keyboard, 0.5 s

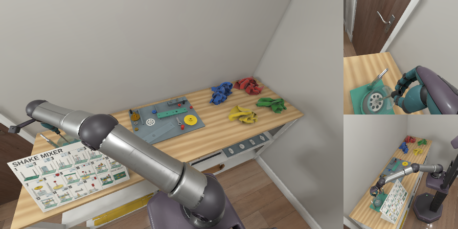R -601 600 417, 1 100 -1, -81 1 59, 9, tips 15 34 124, 23 58 125, 7 58 125, -10 43 56, -22 42 51. Base. Camera 832, 0 75 66, 100 0 0

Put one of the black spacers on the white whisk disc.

> d1 f31 x9
